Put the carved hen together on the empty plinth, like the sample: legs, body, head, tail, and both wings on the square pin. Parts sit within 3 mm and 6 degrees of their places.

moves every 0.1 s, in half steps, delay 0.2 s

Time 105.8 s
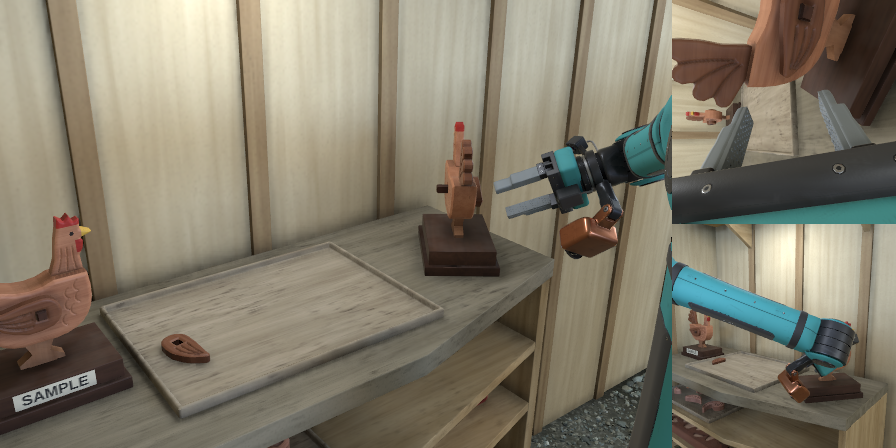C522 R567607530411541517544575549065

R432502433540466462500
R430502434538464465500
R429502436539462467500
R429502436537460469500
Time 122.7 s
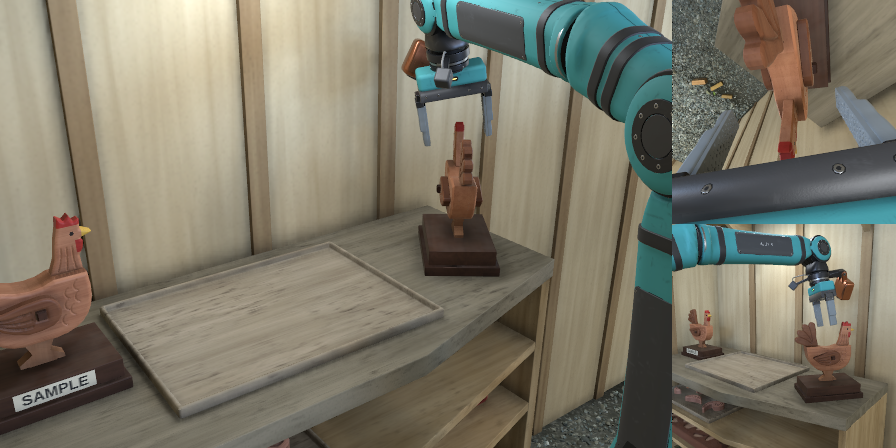C522 R552585552514598513401514503095

R506502498493502514500
R504502499
hold
hold
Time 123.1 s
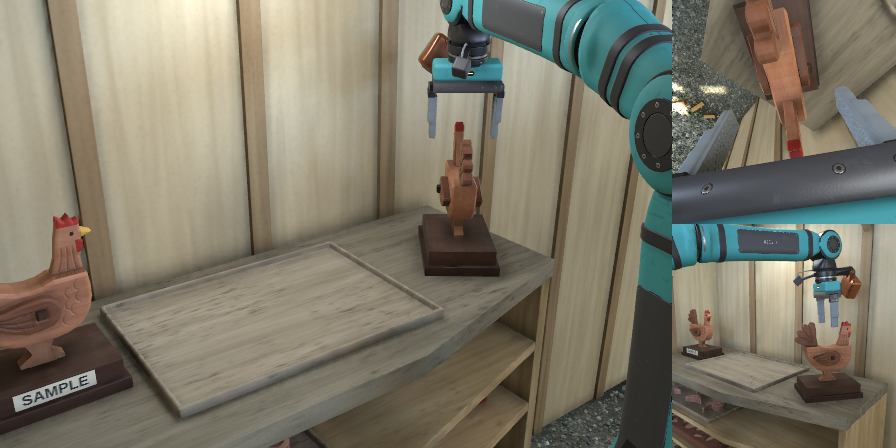C522 R554584552501600509400500505095

hold
hold
hold
R499498496
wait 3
R501522502
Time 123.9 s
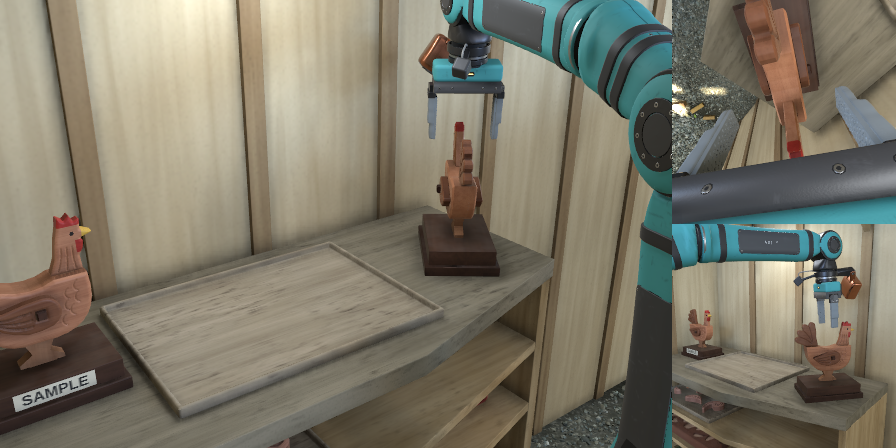C522 R554584552501600509400500505095

R501548504502498499500
R502564506
R501560504
R501554502
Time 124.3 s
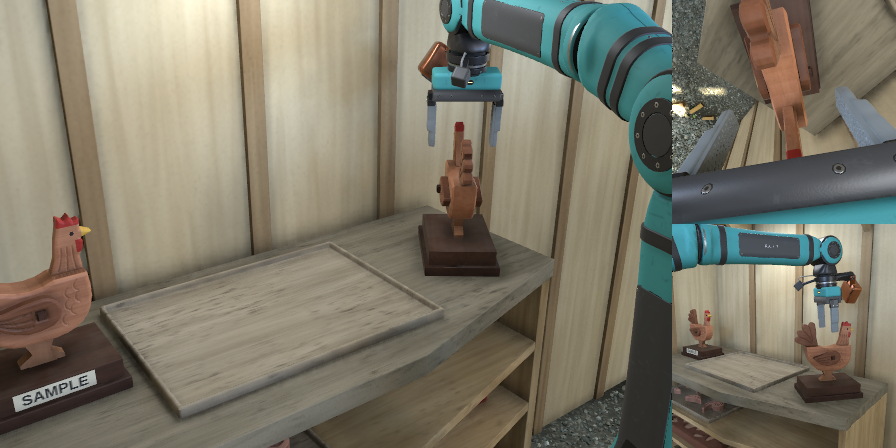C522 R554589552501600509400500504095

R501554502
R501550502
R501542502
R501530502
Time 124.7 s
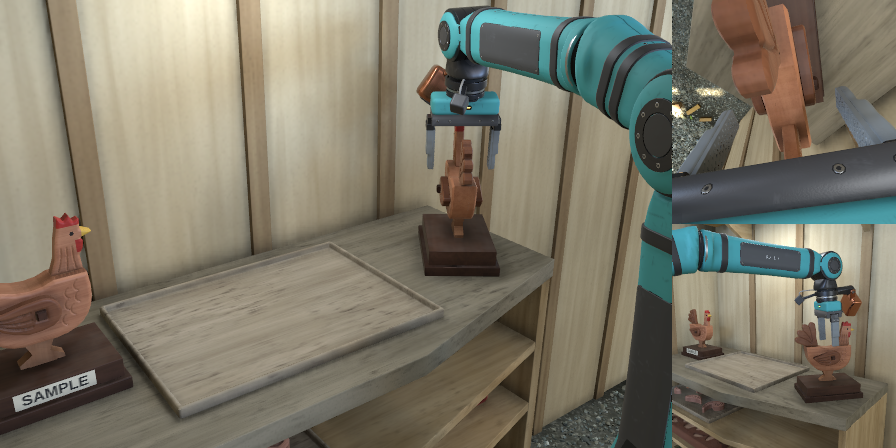C522 R554600553501600509400500504095

R502520501
R502512499
R501508498
hold
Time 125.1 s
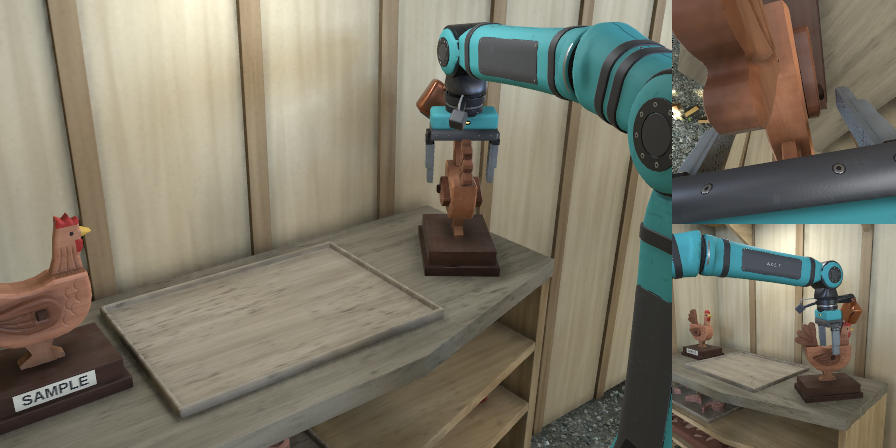C522 R554605554501600509400500504095

hold
hold
R500498500500500500460
R500498500500500500460
R499498498500500500460
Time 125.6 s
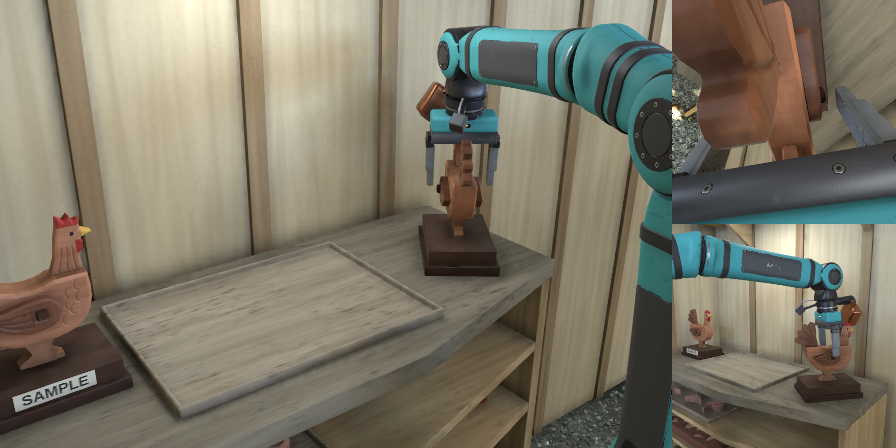C522 R554606554501600509400500504095

R501498498500500500460
R501498498500500500460
R501498498500500500460
hold
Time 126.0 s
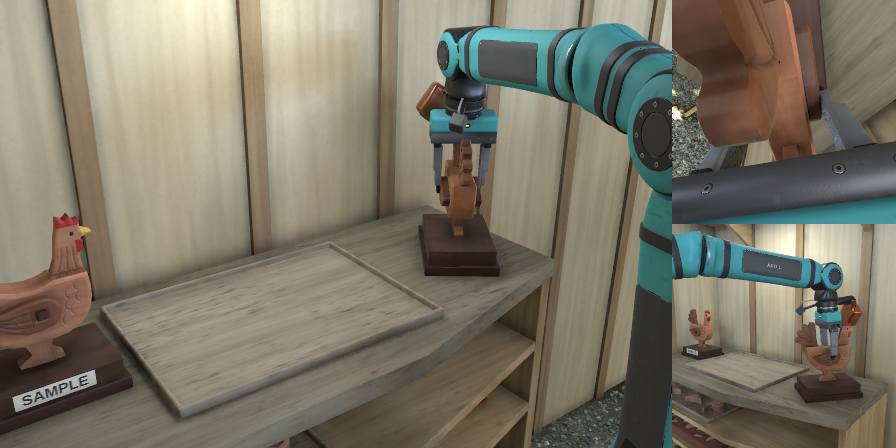C522 R554606554501600509400500504066

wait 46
R499498498500508500500
R499498498498516501500
R499498498498524501500
R499498496498528501500
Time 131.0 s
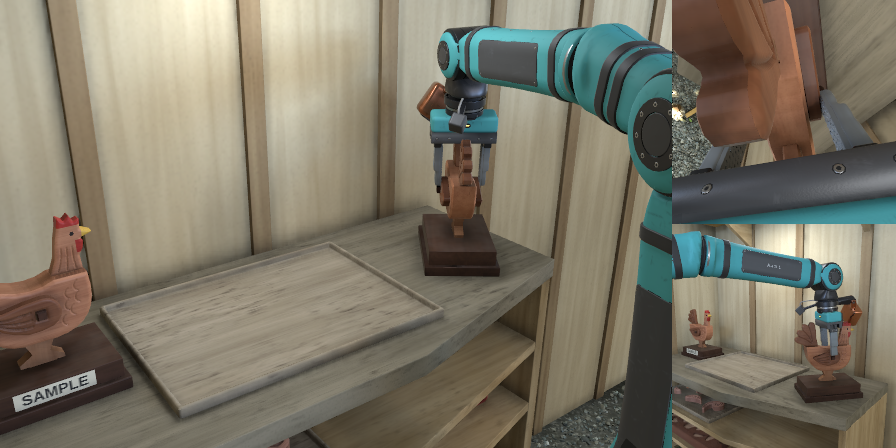C522 R554606554501600509400500506066

R497498497501534502500
R497498497501538502500
R497498497500544500500
R497498497500544500500
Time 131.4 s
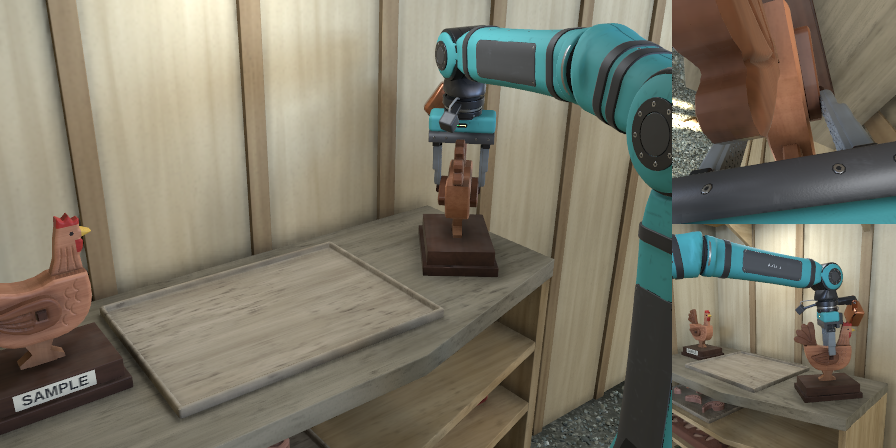C522 R554606554502600509403500523066

R495498497500544500500
R495498497500542500500
R495498497500542500500
R495496497500542500500
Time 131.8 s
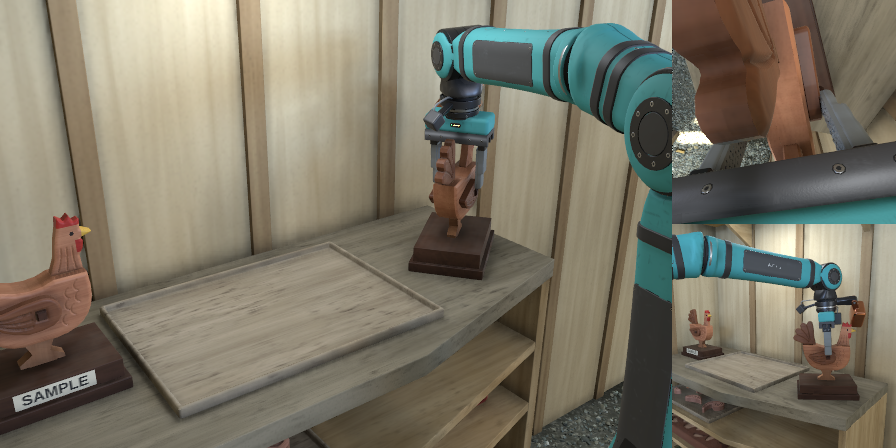C522 R553606553504600508411500546066

R495496495500542500500
R495496497500540500500
R497496497500538500500
R497496497500534500500
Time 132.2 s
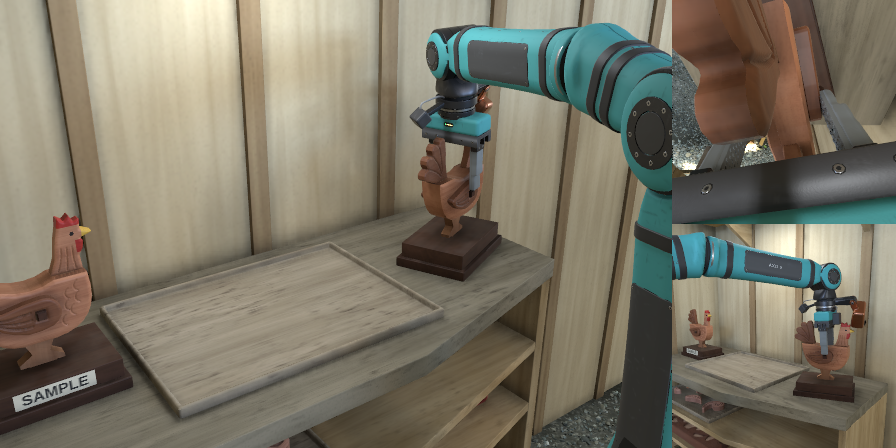C522 R552606553506600506425500566066

R497496497500528500500
R497496497500520500500
R498496499500502500500
R499496498500486500500
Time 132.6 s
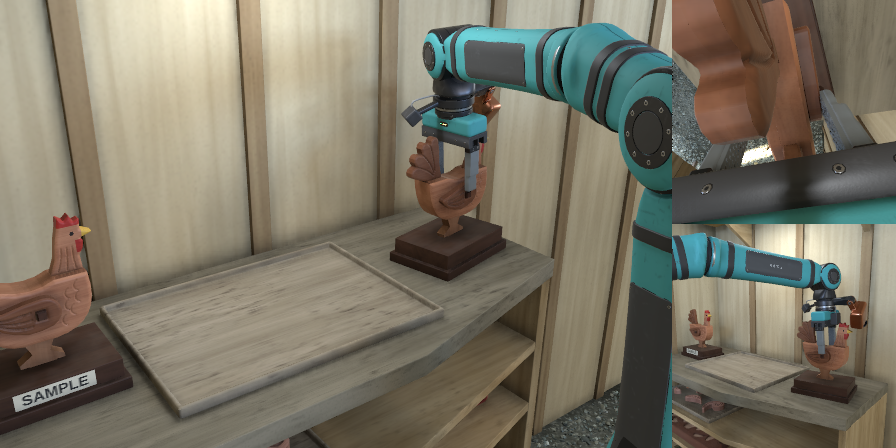C522 R551606553507600505438500578066

R499496498500478500500
R499496498500478500500
hold
R499496498500492500500
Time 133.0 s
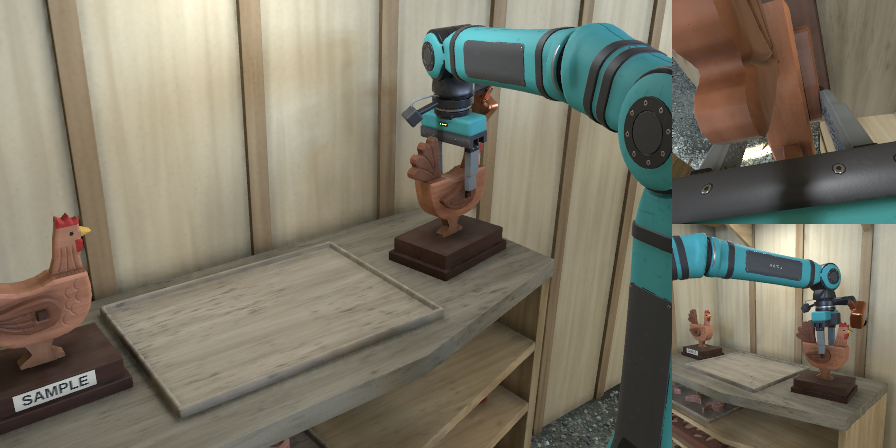C522 R551606553507600505433500574066

hold
hold
hold
hold
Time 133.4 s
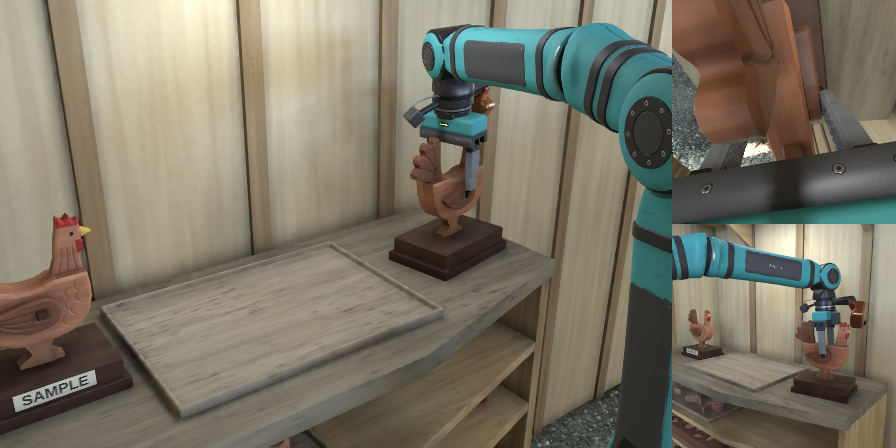C522 R551606553506600506429500570066

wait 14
R501496498500500500528
hold
hold
hold
R499496498
R499484498
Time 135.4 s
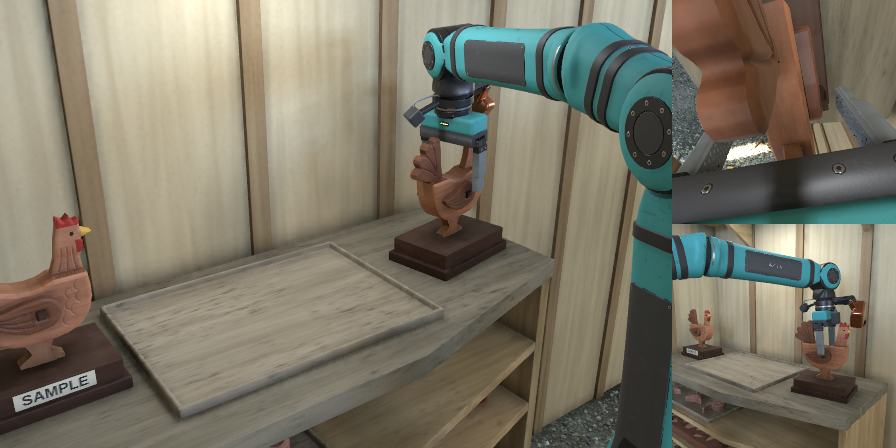C522 R551606553506600506429500570094

R499468496
R497440495
R496416493
R494396491
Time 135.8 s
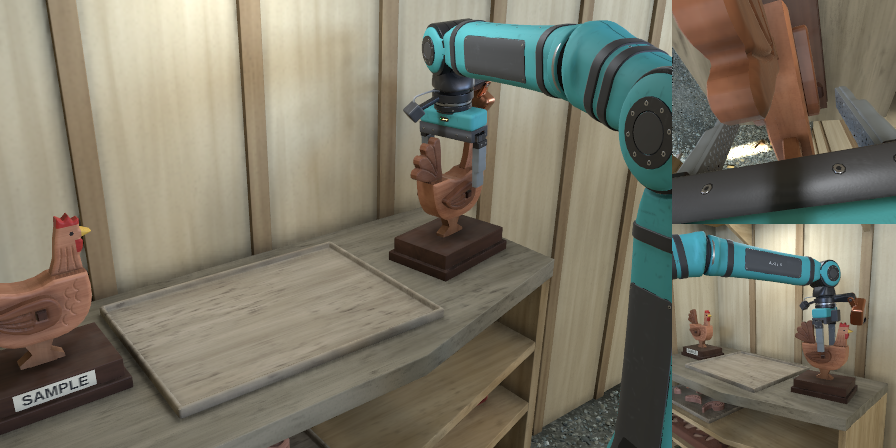C522 R551603553506600506429501570094

R495398491
R496428493
hold
hold
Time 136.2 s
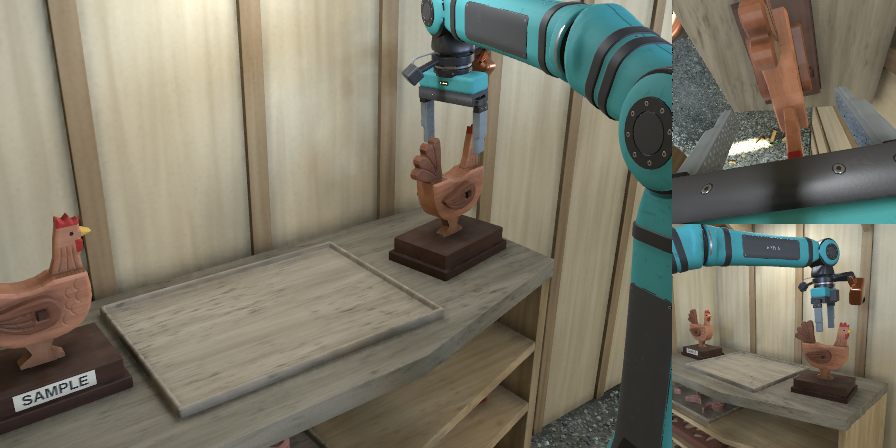C522 R550587552506600506429500570094

hold
hold
R506472500506494498516
R511446503512484497500
R525426508519470495500
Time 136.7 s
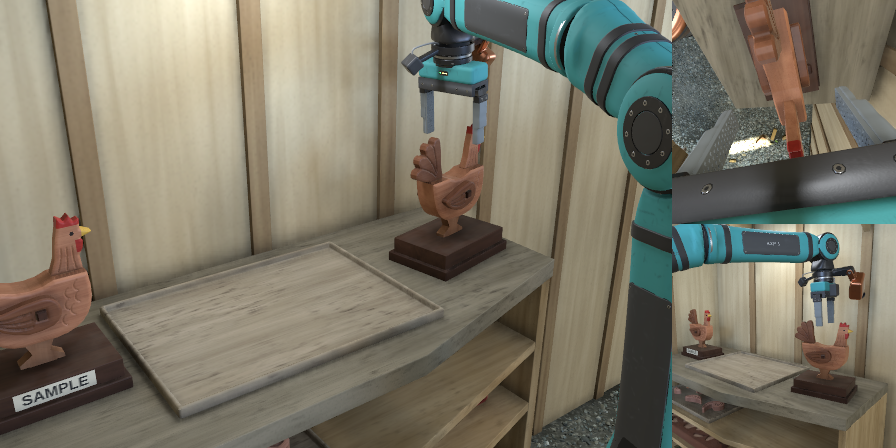C522 R550584552506600506429501570094

R539428514523460492500
R551436521528454490500
R558444524530452490500
R563448525532450489500
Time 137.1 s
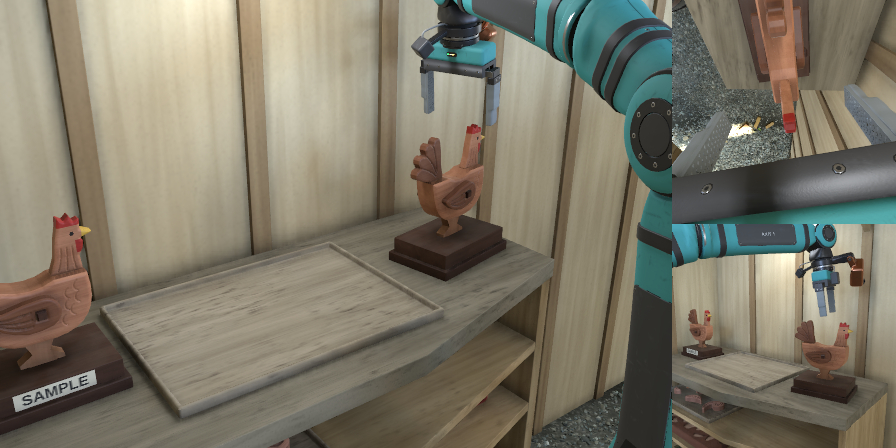C522 R553574553508598516419497559110

R565454526530450490500
R563456527530450490500
R561458525530452490500
R556460522530456490500
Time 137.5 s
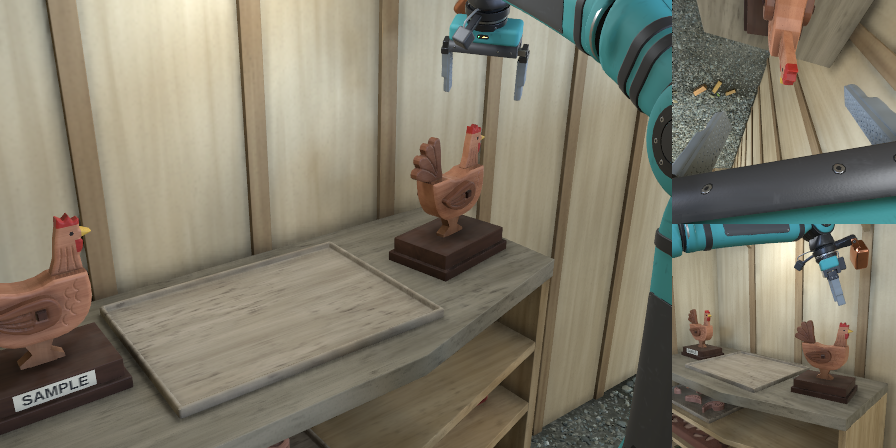C522 R564565558506594535405494532110

R549464520527460491500
R542468516521468492500
R533472514517474495500
R522480506512484497500
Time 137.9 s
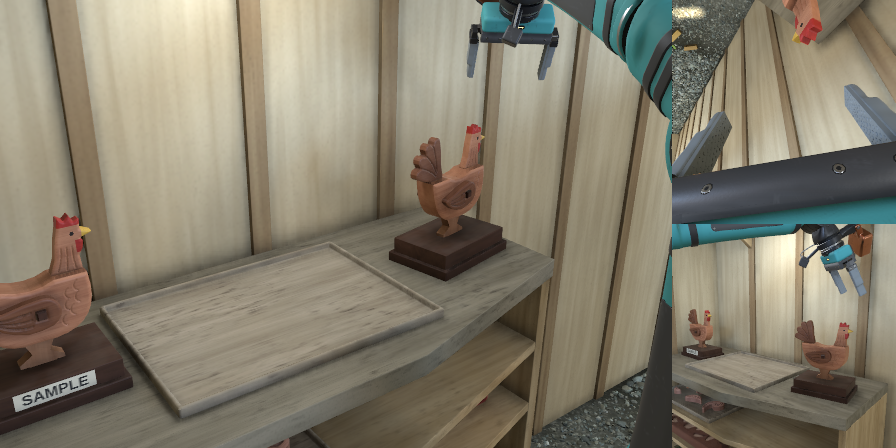C522 R573559562500586551400497504110

hold
hold
hold
hold
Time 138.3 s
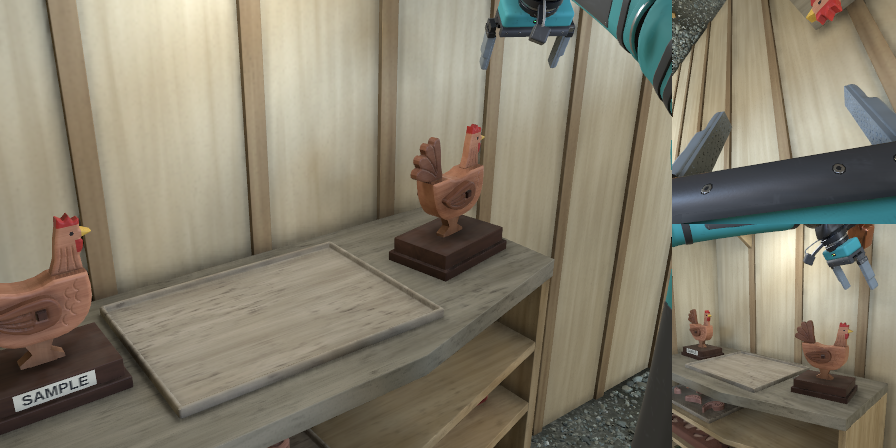C522 R578555564495582557400500492110

hold
hold
hold
hold
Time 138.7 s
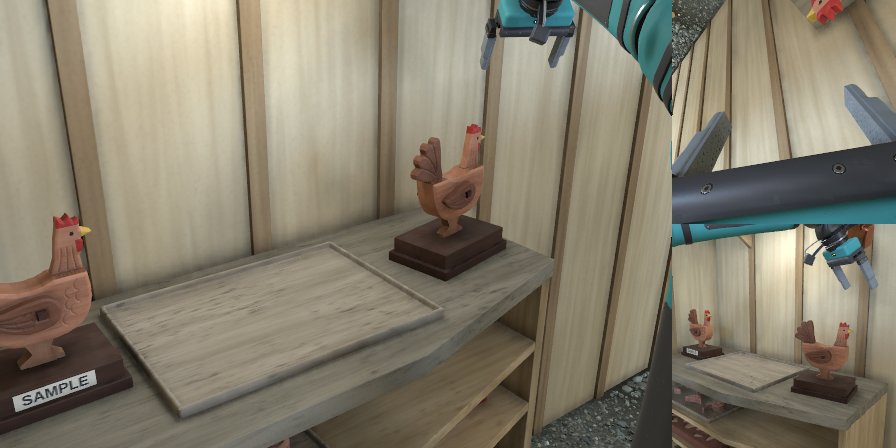C522 R578556564495582557400500492110

hold
hold
hold
hold
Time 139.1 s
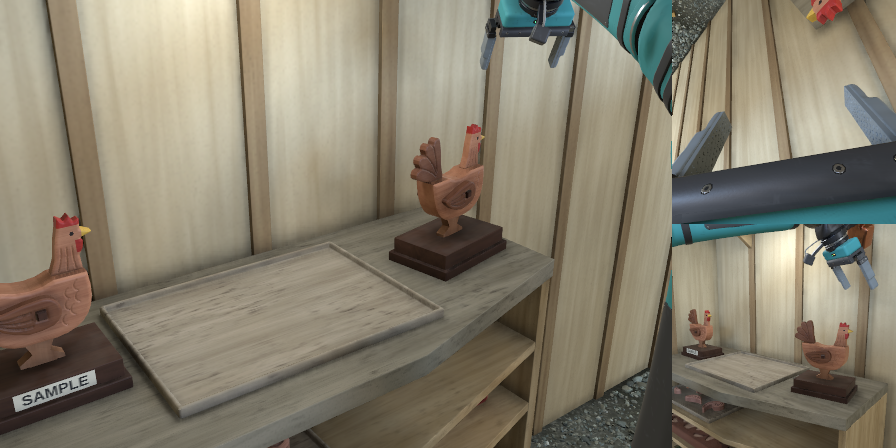C522 R578556564495582557400500492110

done
